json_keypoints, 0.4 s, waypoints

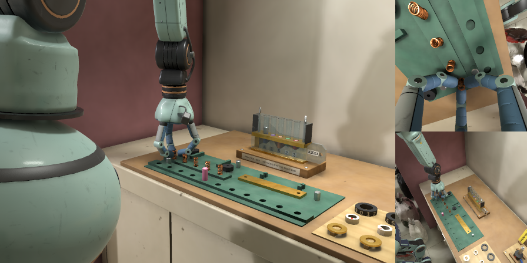R 379 165 17, -1 0 -100, -58 81 0, 13, tips 0 -15 133, 13 7 133, -12 7 133. Base. Camera -265 -565 341, 68 68 -26, 71 -70 1
{"arm": {"points": [379.9, 165.6, 136.7, 388.1, 151.7, 16.6, 369.2, 178.3, 16.7], "thumb": [0.0, -15.0, 132.5], "index": [12.6, 7.1, 132.6], "middle": [-11.7, 6.8, 132.9]}, "base": [0.0, 0.0, 0.000]}

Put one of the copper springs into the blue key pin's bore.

{"arm": {"points": [379.8, 165.7, 136.5, 384.4, 157.0, 16.5, 372.8, 173.3, 16.5], "thumb": [0.0, -12.0, 130.8], "index": [8.2, 4.2, 130.2], "middle": [-6.8, 4.0, 130.4]}, "base": [-0.1, 0.0, 0.000]}
